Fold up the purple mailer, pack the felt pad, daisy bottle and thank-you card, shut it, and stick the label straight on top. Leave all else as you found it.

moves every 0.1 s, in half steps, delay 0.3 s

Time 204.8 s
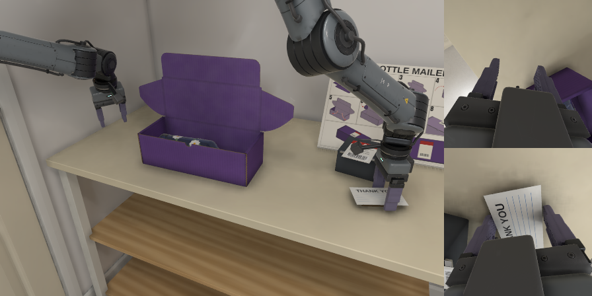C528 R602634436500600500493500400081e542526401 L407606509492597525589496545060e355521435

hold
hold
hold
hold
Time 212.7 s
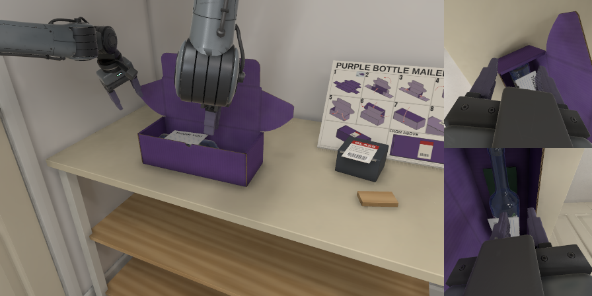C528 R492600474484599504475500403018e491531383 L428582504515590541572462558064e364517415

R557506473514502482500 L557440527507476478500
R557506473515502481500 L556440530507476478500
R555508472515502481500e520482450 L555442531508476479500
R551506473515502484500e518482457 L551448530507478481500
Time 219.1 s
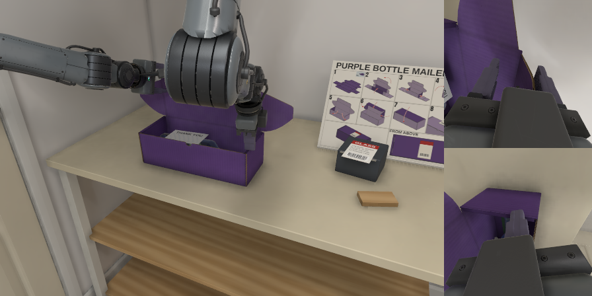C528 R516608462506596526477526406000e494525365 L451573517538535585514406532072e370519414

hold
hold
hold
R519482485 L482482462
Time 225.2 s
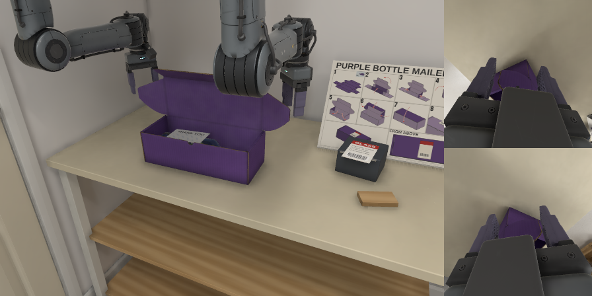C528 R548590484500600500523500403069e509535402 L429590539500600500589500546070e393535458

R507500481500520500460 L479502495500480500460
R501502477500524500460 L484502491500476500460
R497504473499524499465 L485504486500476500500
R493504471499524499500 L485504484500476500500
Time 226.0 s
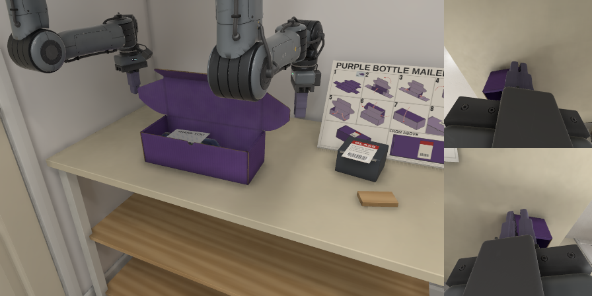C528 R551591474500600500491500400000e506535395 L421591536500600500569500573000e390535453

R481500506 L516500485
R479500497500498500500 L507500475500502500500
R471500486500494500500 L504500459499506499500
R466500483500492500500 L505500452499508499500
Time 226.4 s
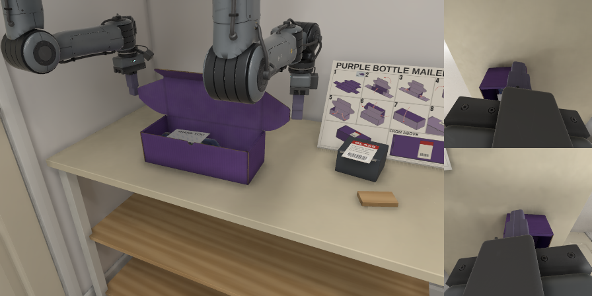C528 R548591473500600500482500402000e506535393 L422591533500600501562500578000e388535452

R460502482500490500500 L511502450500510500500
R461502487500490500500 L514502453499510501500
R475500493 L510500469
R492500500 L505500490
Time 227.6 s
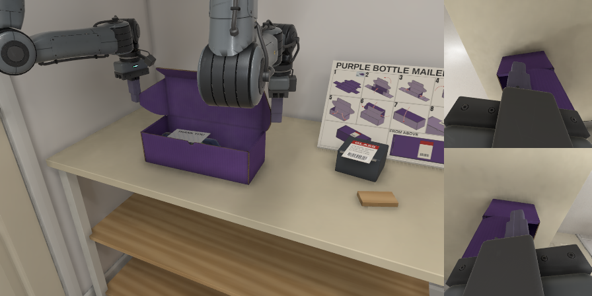C528 R531591467500600500493500400000e504532381 L429591513499600500570501571000e379532442

R535500501500492500500 L477500526500506500500
R569500500500486500500 L456498553499514499500
R586502503499480501500 L448500568499522499500
R593502511499474501500 L450500577500526500500
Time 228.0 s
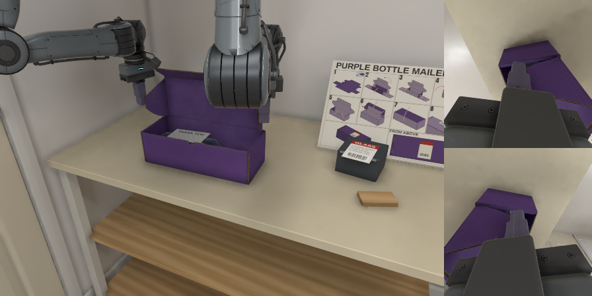C528 R527591468501600500497500400000e505532381 L432591511500600500573500568000e378532442

R590498529500476500500 L463498587501524501500
R580498544501480499540 L481498590501520501540
R541498552501488499540 L515498565500512500540
R500496554499494499540 L542496535500506500540
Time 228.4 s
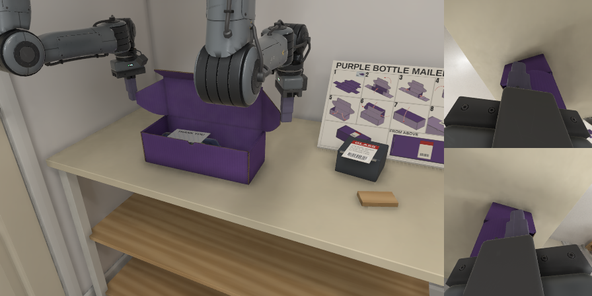C528 R546591470500600500514500401000e503535393 L420591526500600500583500556000e388534446

R481496554499494499540 L554496521501506501540
R481496554500496500540 L554496521501504501540
R490496533500498500540 L532498515500502500540
R495498510500500500539 L508500503499500499540
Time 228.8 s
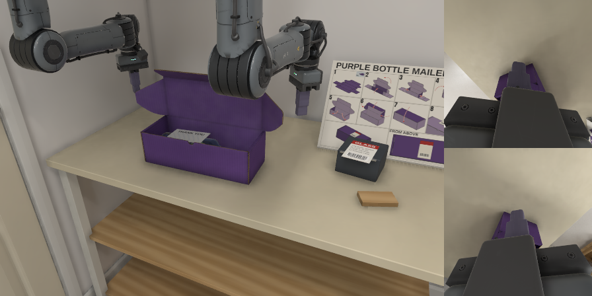C528 R552590481500600500522499403009e509535403 L425590539500600500588500548003e393535457

L500500497500500500531
R500500500
hold
hold
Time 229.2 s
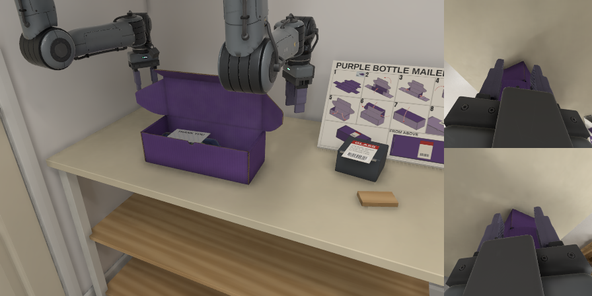C528 R550590487500600499524499403067e511535406 L431590541500600499588500547061e394535461

hold
R473494506 L522494480
R444488510 L542486460
R436486506 L542486454
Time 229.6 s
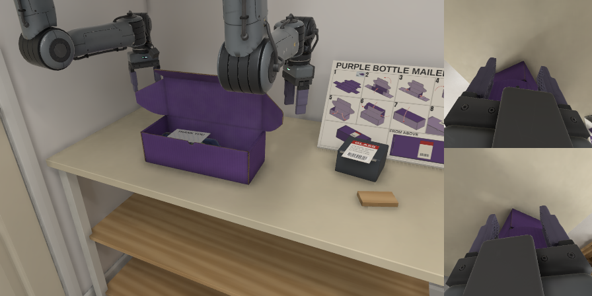C528 R550590487500600500524500403070e511535406 L431590541499600500589501546070e394535461

R440488502500500500496 L537488454499500499496
R449490497 L531490456
R455492492501500501490 L526492463500500500490
R459490502 L527490473
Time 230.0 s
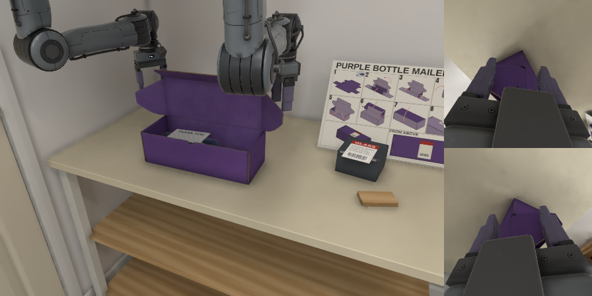C528 R537587489500600500524500403070e510535403 L440587532500600500589500546070e391535459

R463488512500498500496 L532488479500500500488
R465490512501500499500 L532490479503500497500
R466494504506500497500 L524496476506500495500
R472502487517500492500 L507502472516498491500
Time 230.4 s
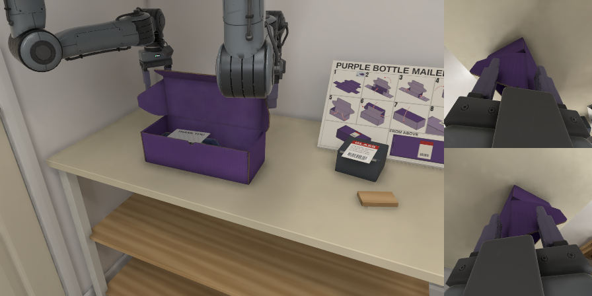C528 R528585489500600500524500403056e510535400 L446585525499600500589500546056e388535459

R483506475529500487500 L495506470528500486500
R486510469531500486500 L488510468532500485500
R487512474533500486500 L487512471532500485500
R488512478535500485500e589464426 L490514474533500483500e459476416
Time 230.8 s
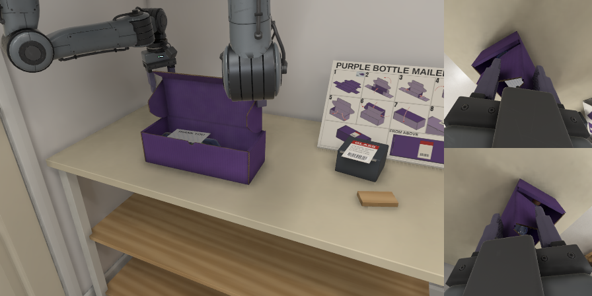C528 R522585487506599513525511404056e513534390 L449585520506599513588489546056e381534452

R486516475535500485500e616458450 L487518471535500485500
R489518475533500486500 L489520472533500486500
R487520477533500486500 L489522475532500485500
R489522475532500485500 L487524477533500483500
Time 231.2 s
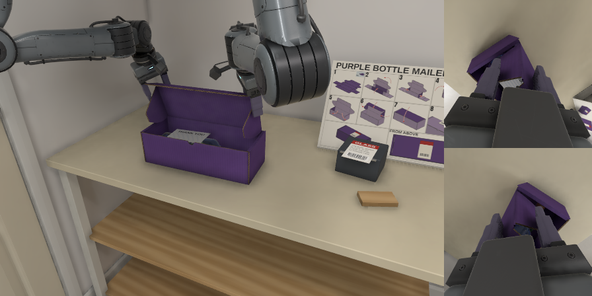C528 R520587481517591538527532409056e532527374 L446587514517591538585467541056e371528436

R490524477532500485500 L488526478535502485500
R490526480532500485500 L488526478535502485500
R491524481532500485538 L490524480532500485538
R494520484523500490500 L490522482522500488500
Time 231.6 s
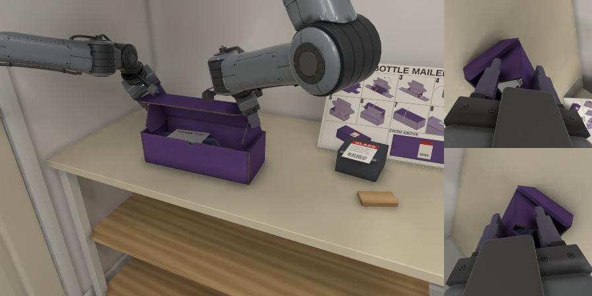C528 R518592476526576559532551420056e537523369 L444592509526576559581449530056e363522426

R498518486512500495500 L488518487512500495500
R502516487506500497500 L486516491504500499500
R502514485 L485516492
R502516485 L485516495
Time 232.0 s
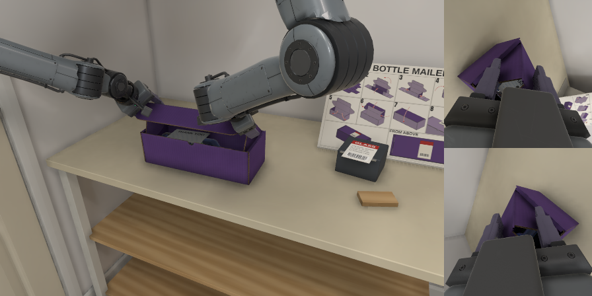C528 R517596473532562572536562430056e533523366 L442596506532562572576438520056e361519423

R502518487 L485516495
R498526486e500502503 L488526489
R494530484 L489532485
R497514494 L495516491
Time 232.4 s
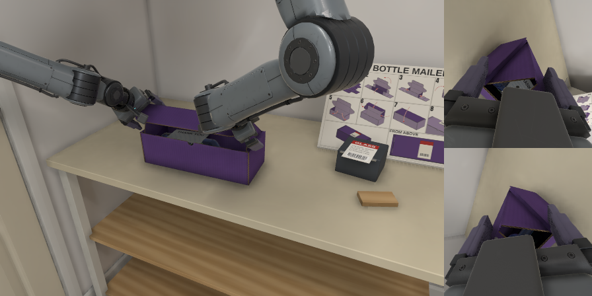C528 R517600469532561572537563431094e533522365 L439600505532562572576438519094e360519423

R503494506 L500496506
R510472518 L506472519
R511458525 L510460523
R508470517 L506472516
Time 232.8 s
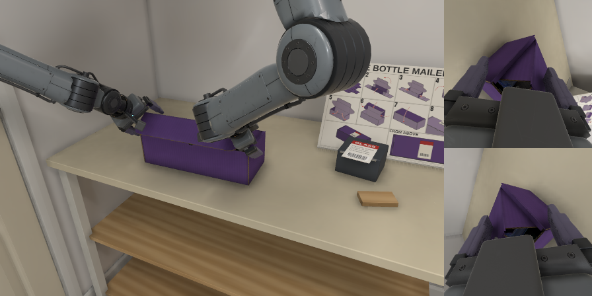C528 R517603468532561572536562431094e533523366 L438602503532562572576438519094e360519423

hold
L501500501
hold
hold
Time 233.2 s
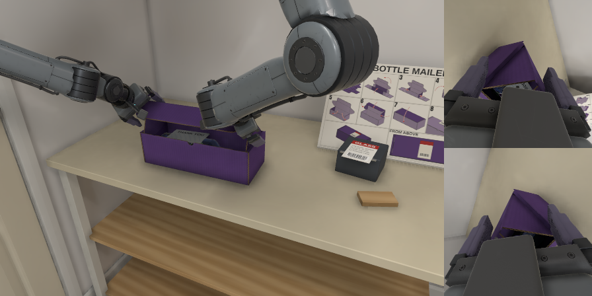C528 R518597471532562572536562431094e535522366 L439597507532562572576438520094e359519424

hold
R513494496 L509480519
R527490492 L516462536
R533488489 L519456545
R530488489 L517458543
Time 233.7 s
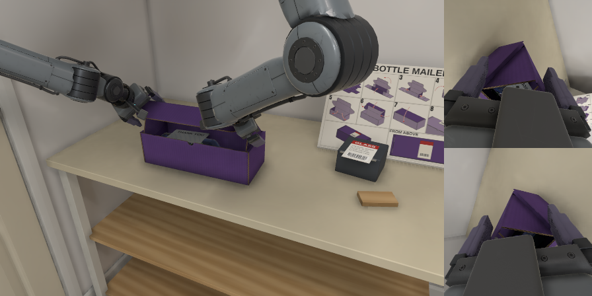C528 R519597471532561572536562431094e536521365 L440597507532562571576438520094e359519424

R529488490 L518458541
R526482487499502501460 L522458539499500499460
R503460476490506509460e525476483 L530470527485502495460
R478438466481510517460e518474478 L537484515472502490460
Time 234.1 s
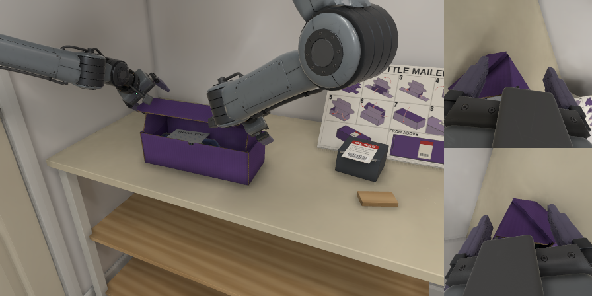C528 R526594469532561572536562431094e541517363 L444587517532562572576438520094e361522428

R462432467478512520500e500486479 L541488509467502490500
R455440473480512520460 L541488507464502489500
R452458489489506518460 L541488507465502488460
R453476502498500515460 L542490505465504488460
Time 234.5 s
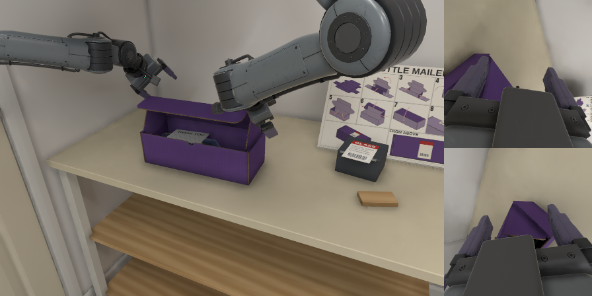C528 R525583463530571564527558423083e545513358 L451581522536570562573438528091e364525433

R456488510502498514460 L545492503464504489460
R457494515504496513468 L543496500464502489460
R458498516505496512500 L543504494466498492460
R457500517504496510500 L544510490469496498467e600516513
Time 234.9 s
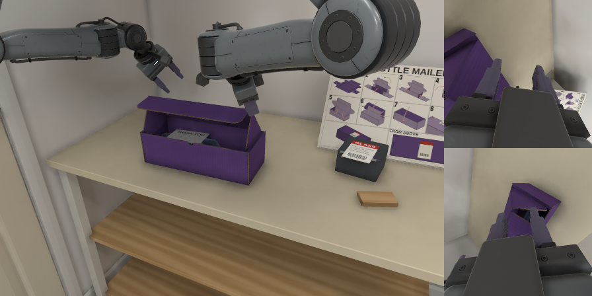C528 R514575461522579558517555418025e541514357 L460579524544580541568441543053e374530438

R457502517504496510500 L547514490474488507500e561510529
R458502519505496512500 L549520489481480517500e519508548
R458502516504496510500 L549530480482478522500e501510564
R458502516504496510500 L545536476483476523500e507508571
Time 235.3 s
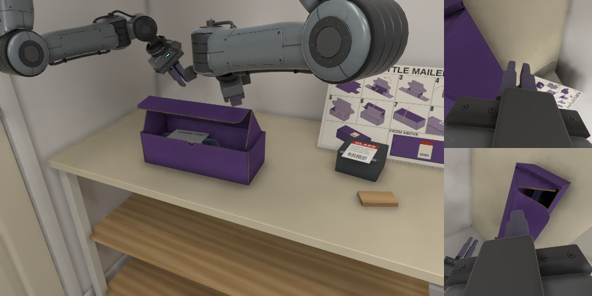C528 R504575465513579560515559420000e538517359 L470580523546586522565451558000e393534441

R457502517505496512500 L544538474483476523500e525504567
R459500518504496510500 L547538471483476523500e544500558
R459500518504496510500 L547536474483476523500
R457502517504496510500 L547536474483478523500
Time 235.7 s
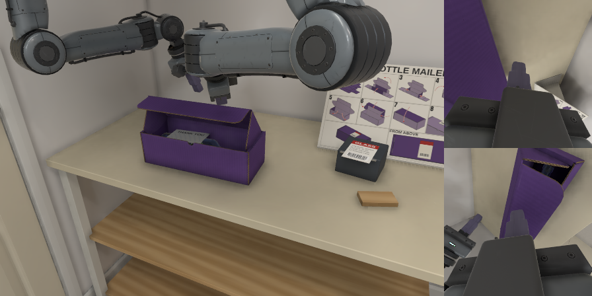C528 R495575469505577563512562423000e535519361 L481587518527595516559471575000e396535456

R458502516504494510500 L548538473483478523500
R461500516504496510500e496508514 L544534474486478520500
R477500510503498506500 L528518483491486511500
R491500502
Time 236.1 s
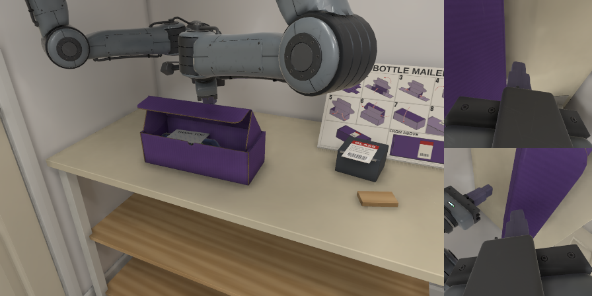C528 R485576472497576565509565425000e532522363 L492595512508600505548492587000e411534466

L499502499
hold
R500502500 L500504500
R500514497 L500528497
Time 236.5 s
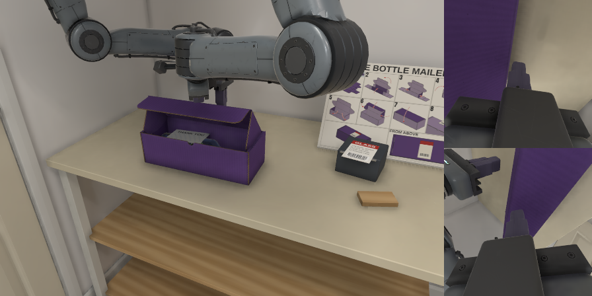C528 R481576474494575566508567426000e531522365 L496599509500600500540500591000e417532467

R500528494 L500554494
R500534492 L502556493
R500534492 L499546493
R500534494 L496534493
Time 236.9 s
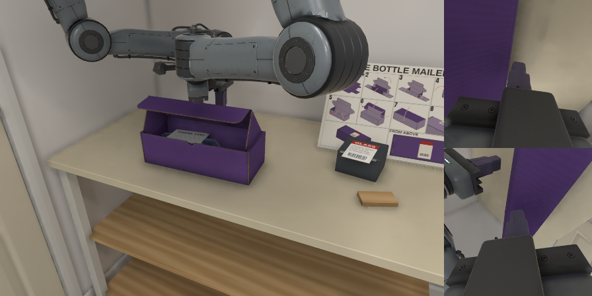C528 R481578474493575566508567426000e532522365 L496603509500600500541500591000e418532468

R501534499 L496524493
R508536506 L499512496
R515538511500500500500
R518538514 L499502496
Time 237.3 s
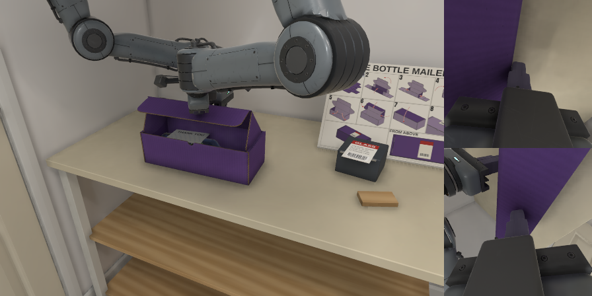C528 R481585472493574566508567426000e531522365 L496613508500600500541500591000e419532468

R519538515e509508519
R514540506e505508517
R509542498
R499540487
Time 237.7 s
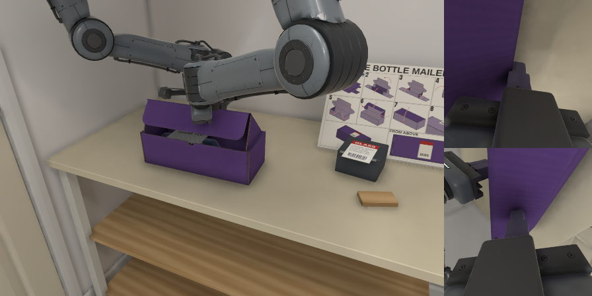C528 R482593475492574567508567426000e533524368 L496614508501600500541499591000e419532468

R498532483
R499520487
hold
hold
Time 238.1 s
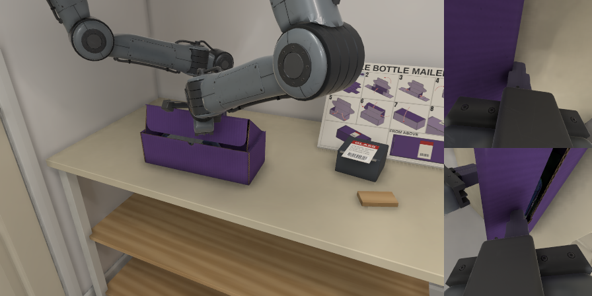C528 R482602473492574567508567426000e531524368 L496614508501600500541499591000e419532468

hold
L501500510
L505490520
L504452513
